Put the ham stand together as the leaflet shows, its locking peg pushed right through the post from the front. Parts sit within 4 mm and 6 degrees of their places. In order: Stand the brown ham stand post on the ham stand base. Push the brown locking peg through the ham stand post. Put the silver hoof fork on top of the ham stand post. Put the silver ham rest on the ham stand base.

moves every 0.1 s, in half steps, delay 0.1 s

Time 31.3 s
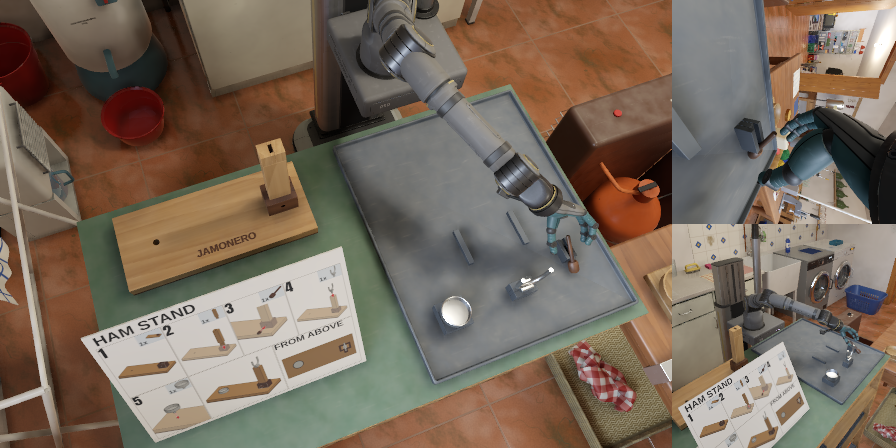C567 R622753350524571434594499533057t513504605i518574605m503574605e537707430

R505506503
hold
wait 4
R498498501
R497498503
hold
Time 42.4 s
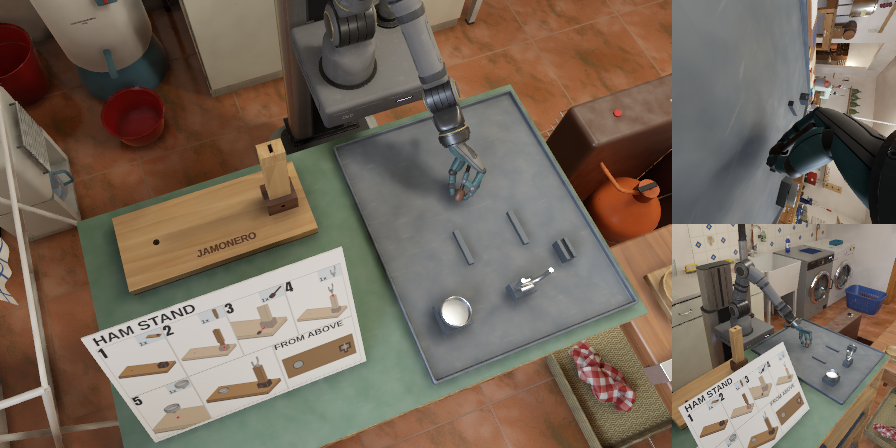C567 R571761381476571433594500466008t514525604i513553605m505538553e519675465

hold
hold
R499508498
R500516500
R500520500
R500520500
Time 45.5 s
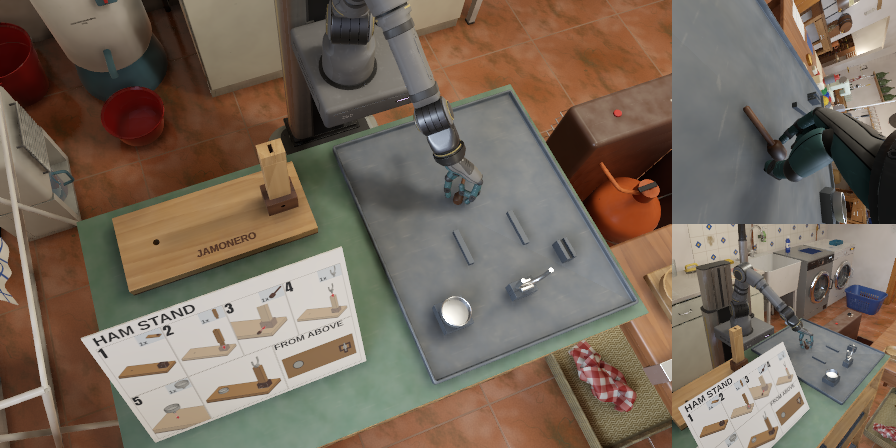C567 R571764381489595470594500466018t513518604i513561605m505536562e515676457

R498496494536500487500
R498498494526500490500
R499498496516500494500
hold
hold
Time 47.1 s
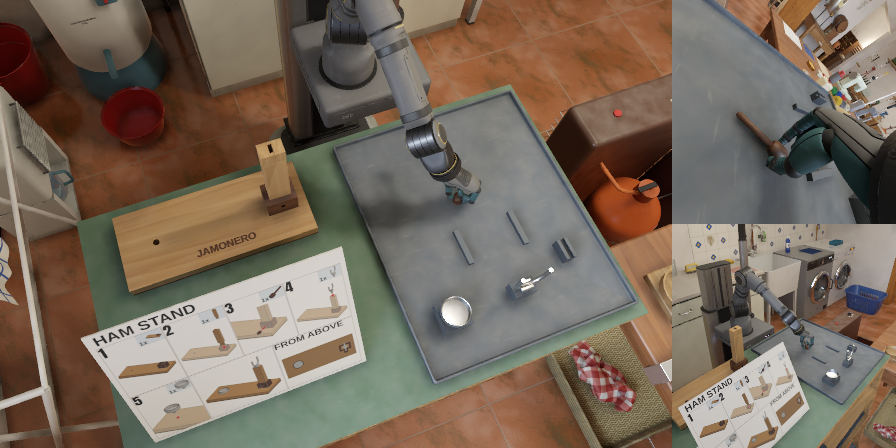C567 R571764380498600495595500468009t513523604i513554606m505536562e514680449

Rt500509498i501491497m500500498
Rt501512497i502489496m500500497
hold
Rt501513497i502489497m500500497
Rm500500497
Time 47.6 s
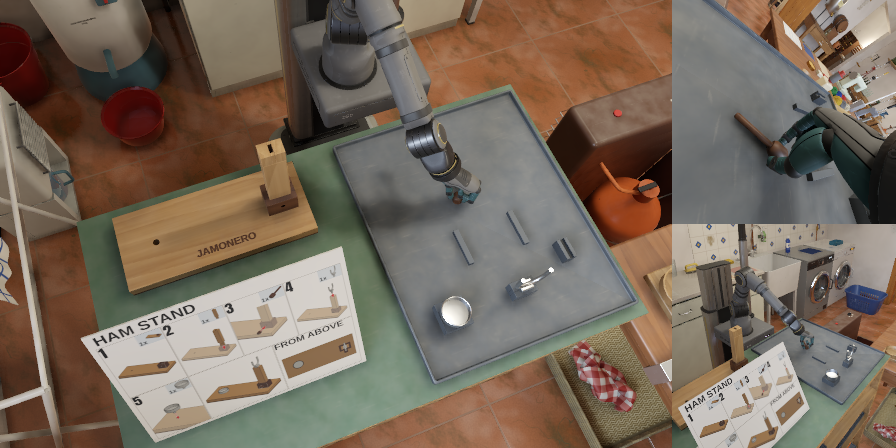C567 R571764380498600495595500468008t513524604i514552605m506536559e514680449

hold
Rm500500497
R499494498
R499476498
R493456498500498503500m500500498
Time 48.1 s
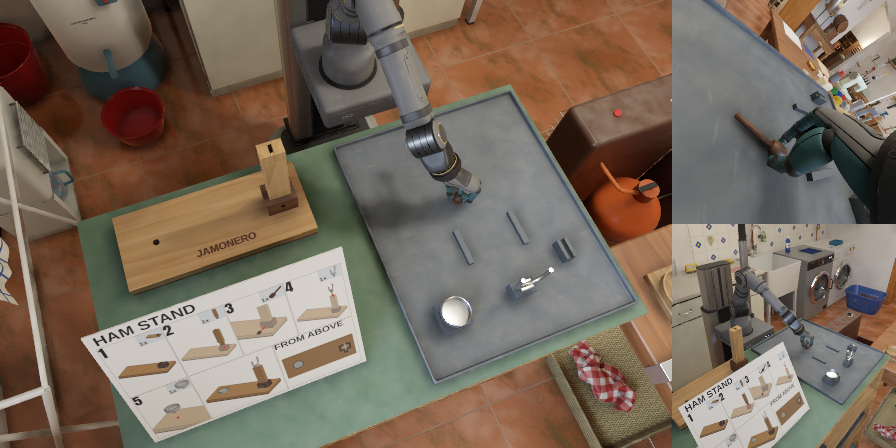C567 R571764380498600495595500468007t513525604i513553605m506536555e514680449

R477448491502494509500
R455452481505490514500
R424466471508484522500
R401480462511478531500t502511496m500501499
R383490456512476538500
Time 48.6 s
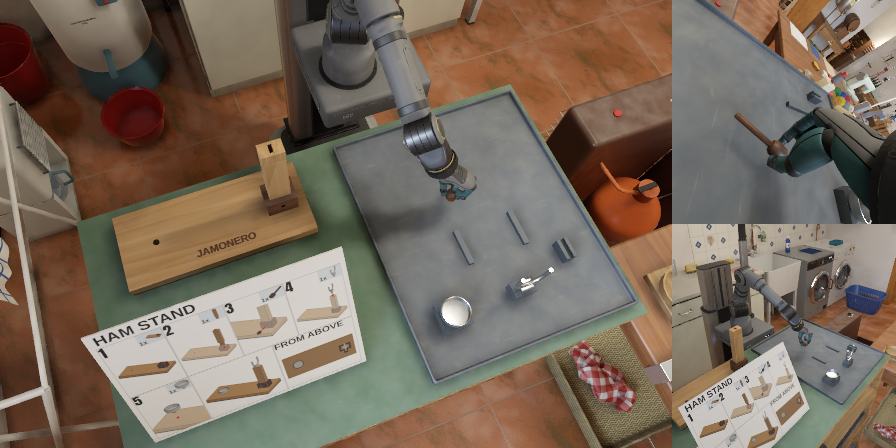C567 R563756378491600497596508473007t513525604i513553605m506536554e513679451

R374496453511474540500
R371498453510472542500
R370500451508472543500
R369500453507472544500
R370500454507472544500
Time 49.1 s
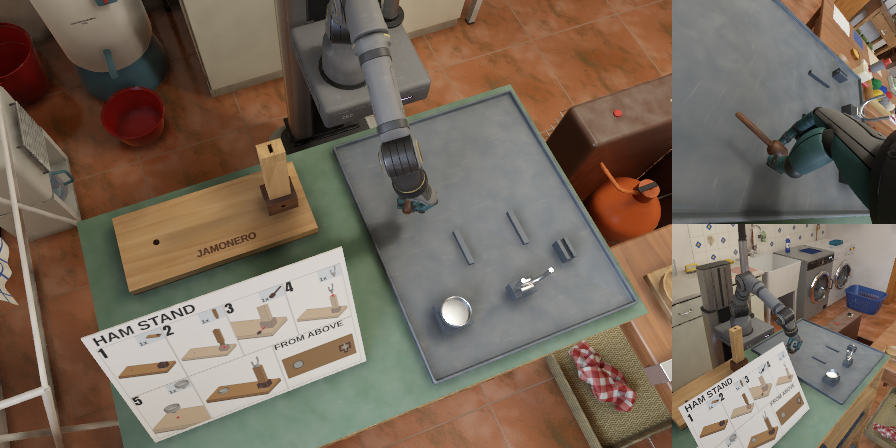C567 R539755369466594499594534492008t513525604i513553605m506537553e512683443

R370500454504472544500
R370500454501472544500
R371500456498472544500
R371500456498472544500
R371500456497472545500
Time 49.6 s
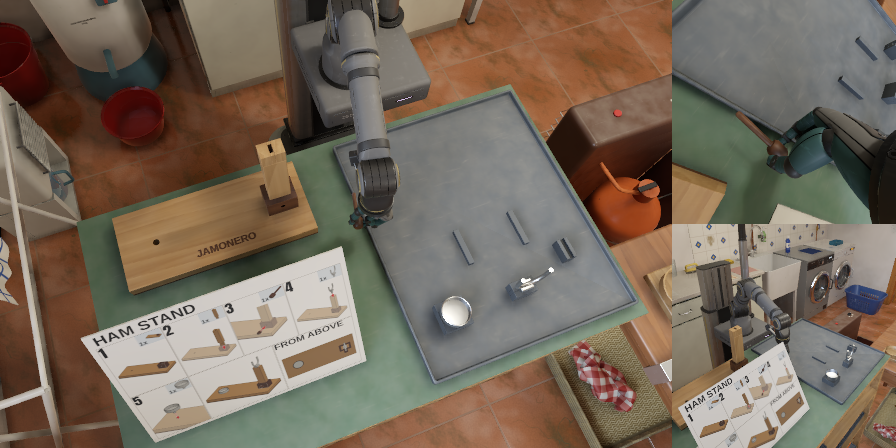C567 R513755360441581492580559509008t513525604i513553605m506537553e510689436

R371500456496472544500
R379500462493472541500
R392500470493476535500
R418500482494482527500
R444500490497488518500
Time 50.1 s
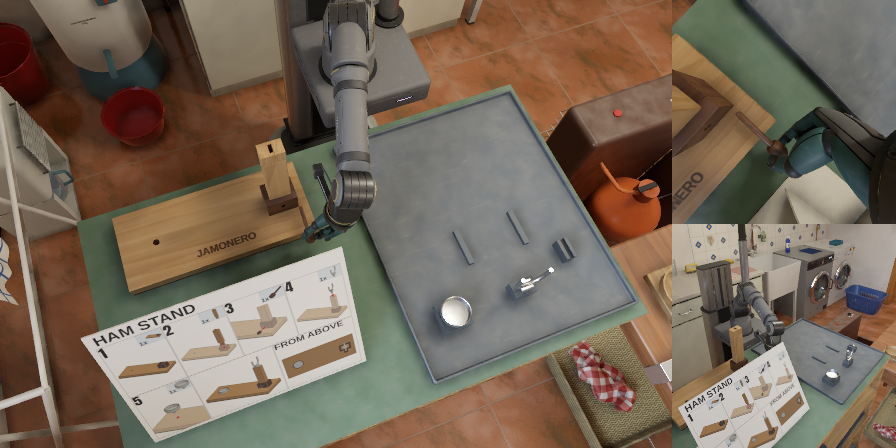C567 R489754353425562479559578519007t513525604i513553605m506537553e508693432

R469500495
R486500499500496506500
hold
hold
hold
hold
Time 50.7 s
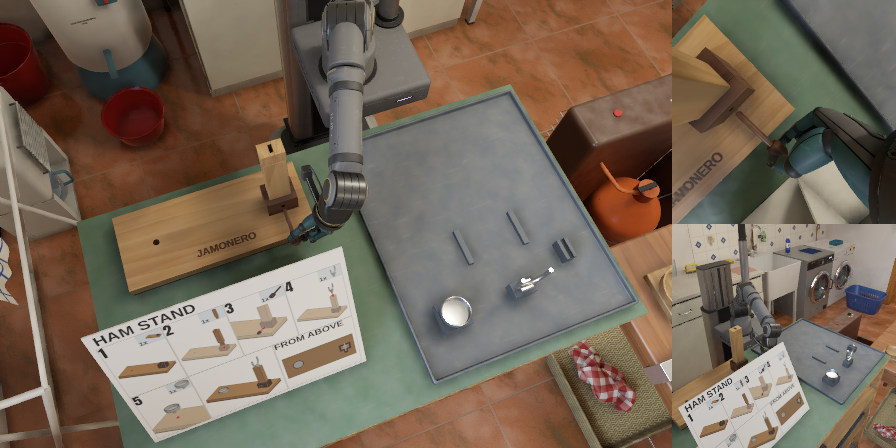C567 R483754352422557475553582521007t513525604i513553605m506537553e508693432

R498498504
R498498507501498502500
R496498511
R495498512
R495498515
R493498514
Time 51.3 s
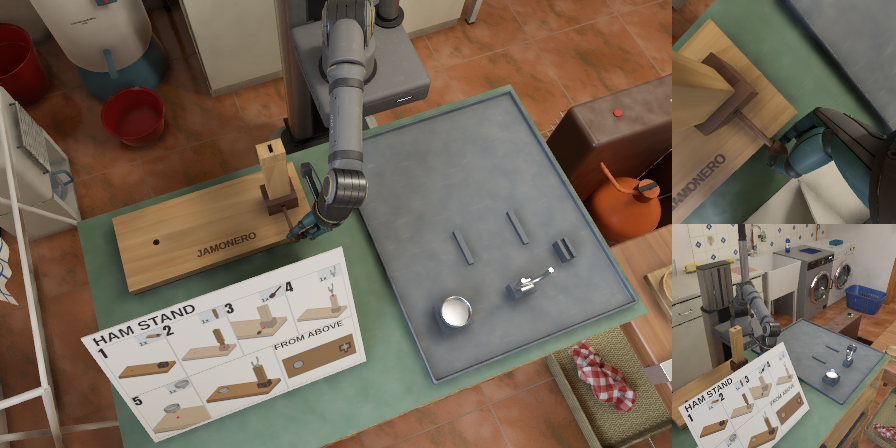C567 R483754354422557474553582522007t513525604i513553605m506537553e508692433

R495500515
R493500514
R493500514
R493500514
R493500514502500499500
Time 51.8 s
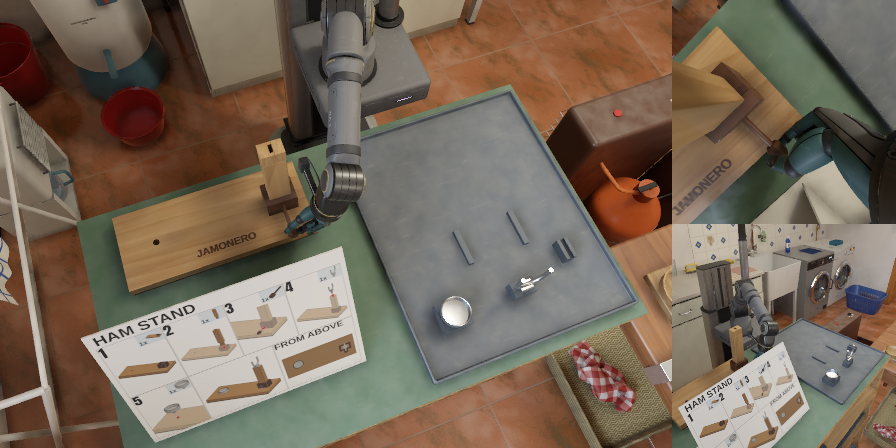C567 R482754356422557474553582522007t513525604i513553605m506537553e507689436

R495498515
R495498515
R496500514
R495500512
R495500512
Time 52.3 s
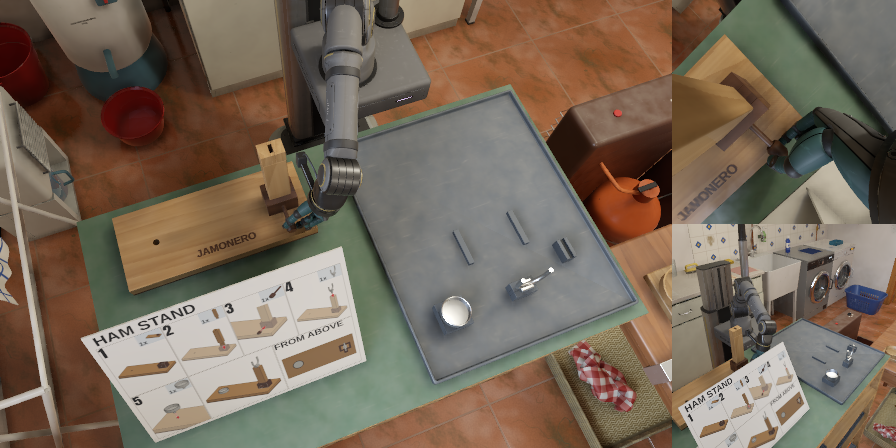C567 R481754359422557475553582522007t513525604i513553605m506537553e507688438

R493500514
R495500515
R495500515
R493498514
R493500514
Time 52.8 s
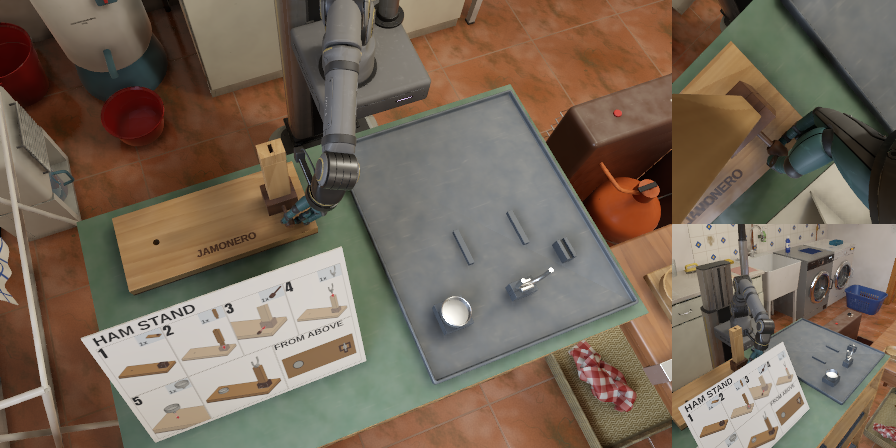C567 R480754362422557475553582522007t513525604i513553605m506537553e507686440

R493500514
R493500514
R495500515
R495498512
R496498514
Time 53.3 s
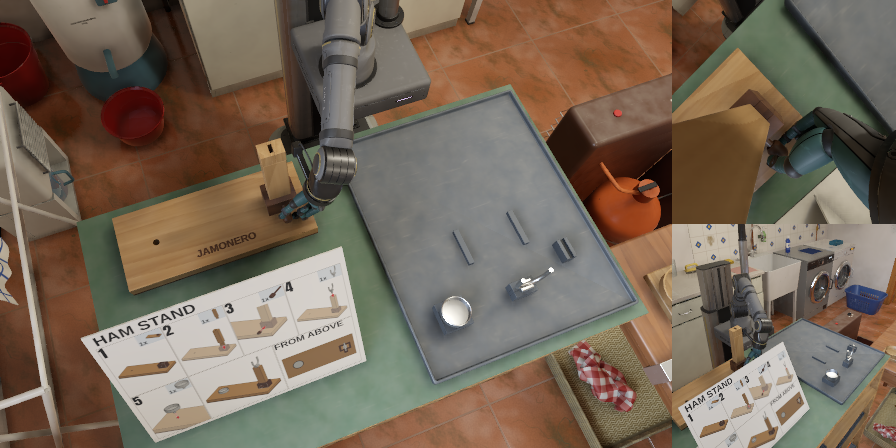C567 R479754365422557475553582522007t513525604i513553605m506537553e507684442

R495498512
R495500512
R495500512
R495500510
hold
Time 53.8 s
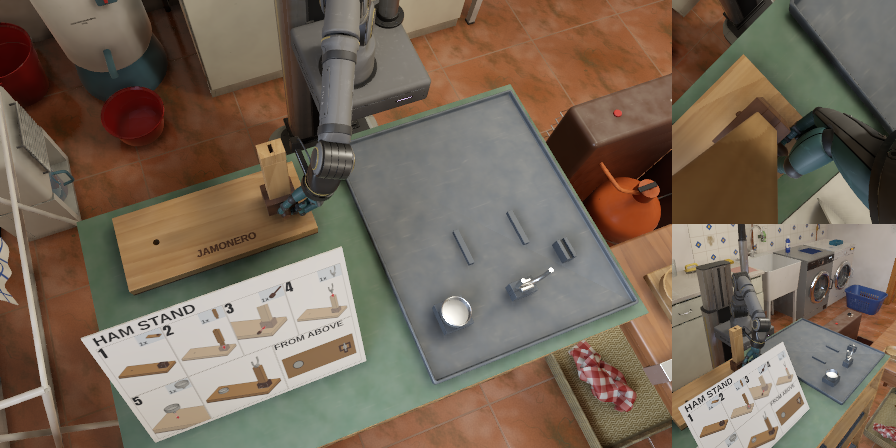C567 R478754367422557475553582522007t513525604i513553605m506537553e507683444

R498500504
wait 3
R501498502t501505499i501494498
Rt501500500i500499500
R503498500t500499500i500501500
Rt500499500i500502500
R503498500t500498500i500502500
Rt500497500i500503500
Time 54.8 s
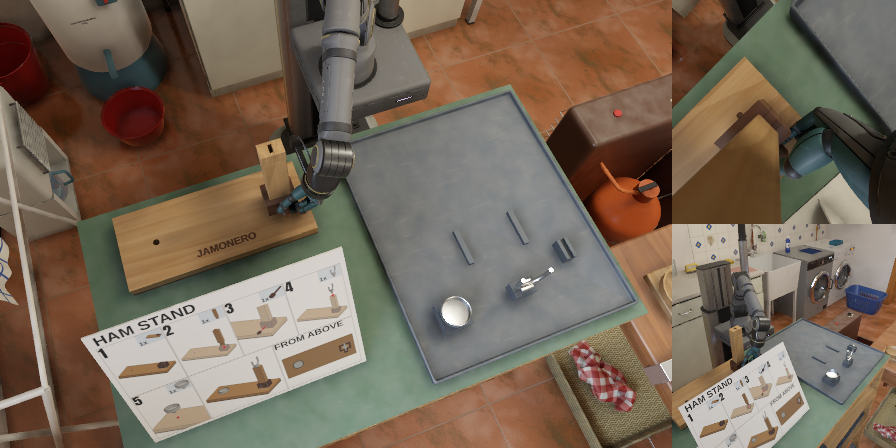C567 R478754368422557475553582522011t512523604i513555606m506537553e507682445

hold
Ri500503500m500499502
Rm500500505
Rm500499506
R503498500t501497501i500502500m500499506
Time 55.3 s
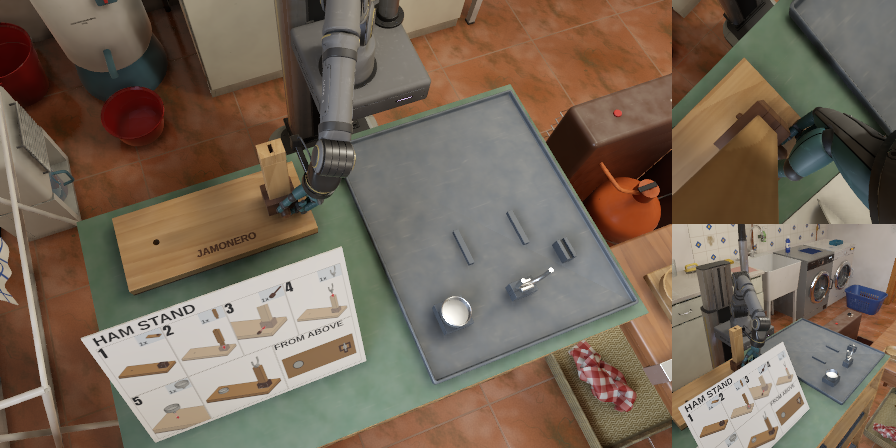C567 R478754368422557475553582522015t512520604i513559606m506537556e507682445

R521484506t501492501i500507500m500500505
R543470513499500498500t500493500
R569462512496498495500
R586464505492494488500
R605476493487490479500t500499500
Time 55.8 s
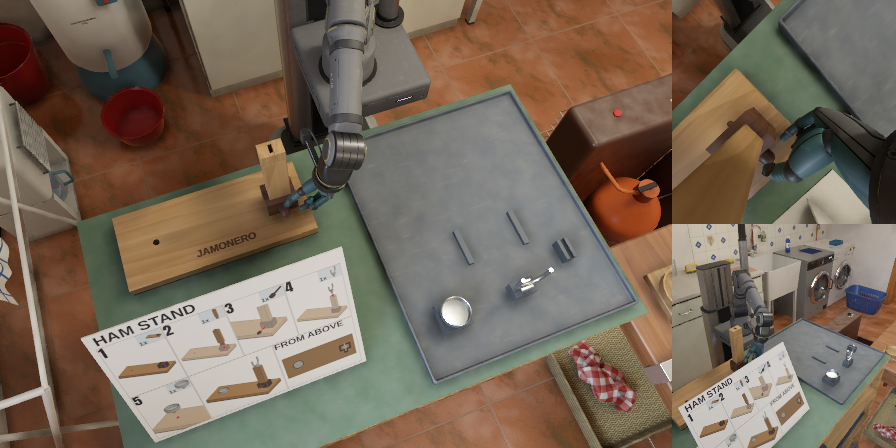C567 R485750369423558474554581521025t513513604i513566606m506537562e508681448

R620486480481486472500
R631492471478484466500
R637496466474482461500
R639498464476480460500
R639500464476480457500
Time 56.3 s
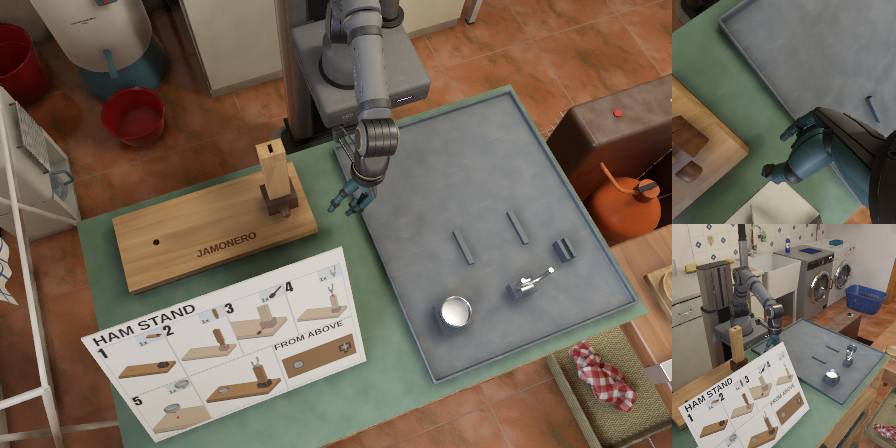C567 R509748364438567459567572517026t513513604i513566606m506537562e511679451

R640500463478480456500
R640500463478480456500
R642500462478480456500
R640502463479480455500
R639502461481480453500
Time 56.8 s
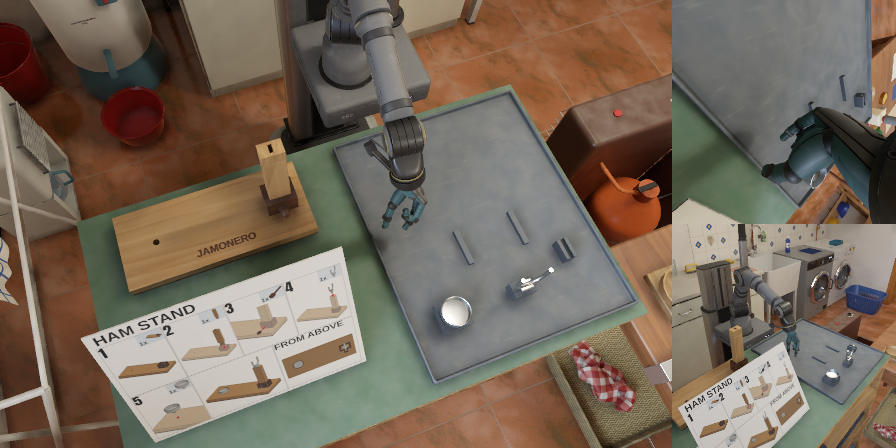C567 R537748357465573442582554518026t513513604i513566606m506537562e512679450

R639502461481480453500
R637502460483480453500
R639502459483480453500
R639502459485480452500
R637502460485480452500
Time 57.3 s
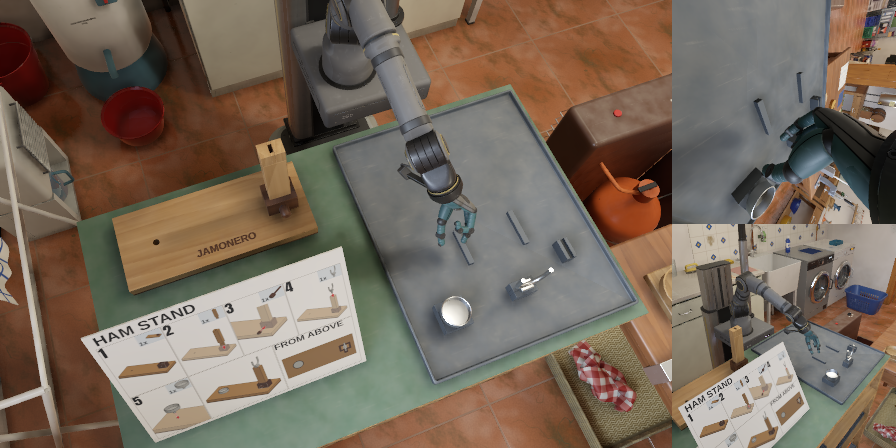C567 R565748349495572431592530524026t513513604i513566606m506537562e512684442

R633502461488482452500
R626502462490482455500
R604502467491486463500
R576502474493488471500
R545502485
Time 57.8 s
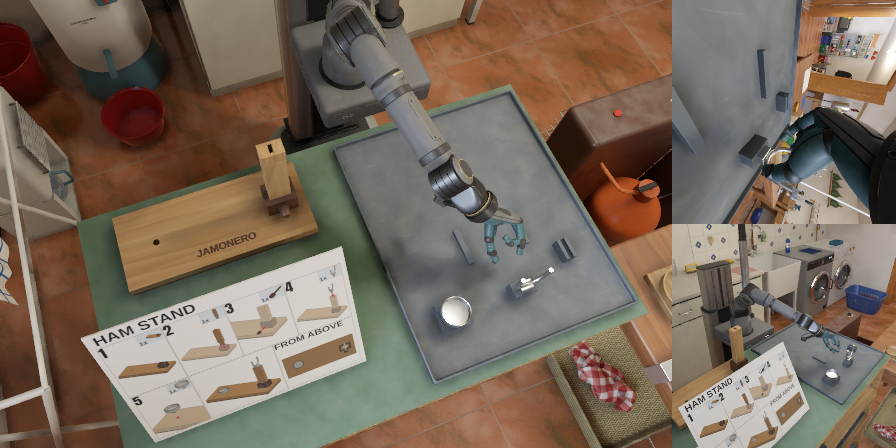C567 R591749342524564427594504534026t513513604i513566606m506537562e513698428

hold
R509500495
hold
R502500499499500498500
hold
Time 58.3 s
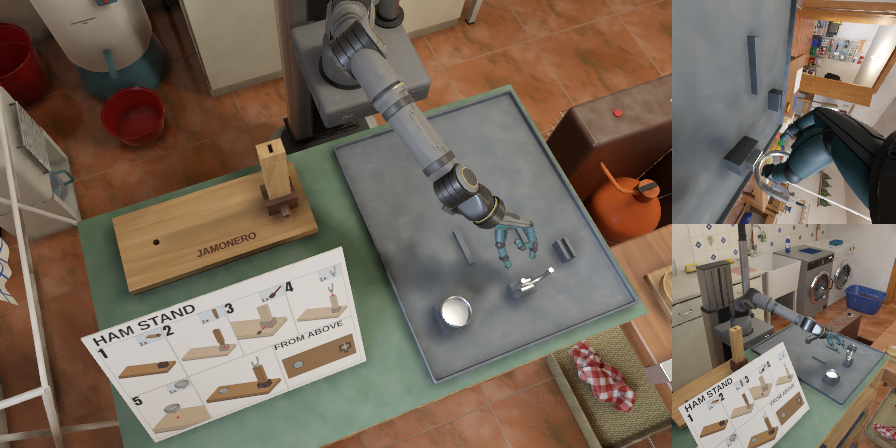C567 R594749340528563427593501536026t513513604i513566606m506537562e513700426

hold
hold
R504514483
R511526467502500499500
R514536458
R516534460
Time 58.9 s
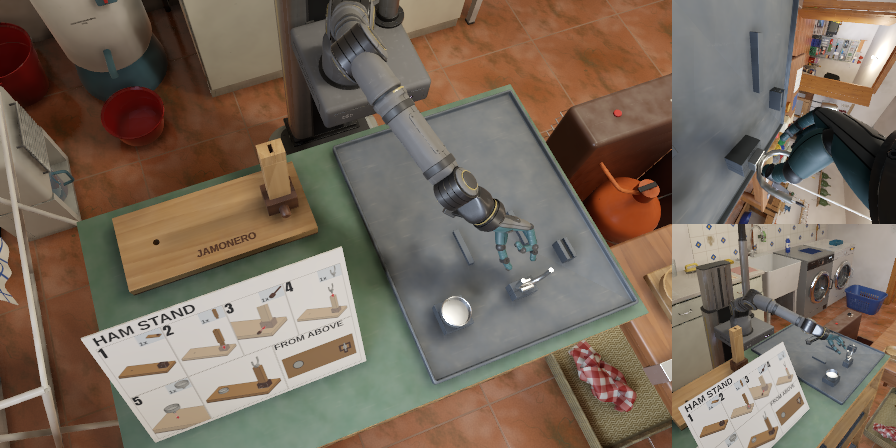C567 R595750339528562427593500536026t513513604i513566606m506537562e514703424

R512530465
R509524471
R507518478
R505512485
hold
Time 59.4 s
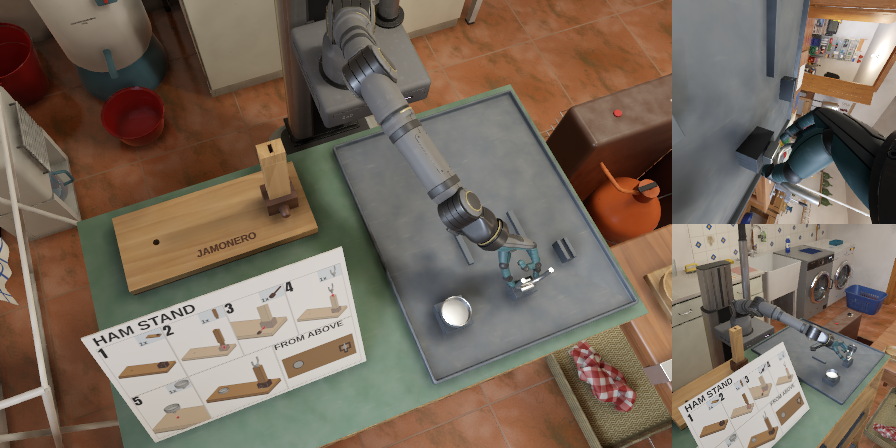C567 R597756332528563427593500536026t513513604i513566606m506537562e519711420

hold
R499500498
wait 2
R500500497499500498500t500505500i500495500
R502502496
Rt500505500i500494500
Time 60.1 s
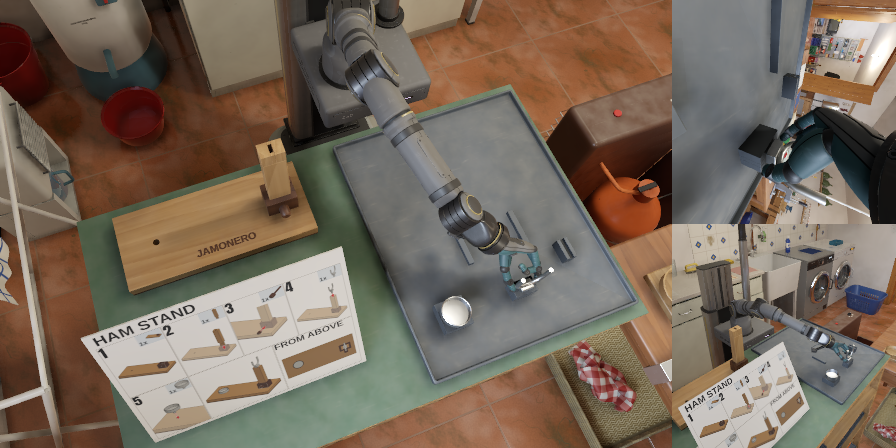C567 R598757331528562427593500536025t513513604i513565606m506537562e520713420

Rt500504500i500494500
Rt500504500i500494500
Rt500504500i500494500
Rt500504500i500498500
Rt500504499i500494498
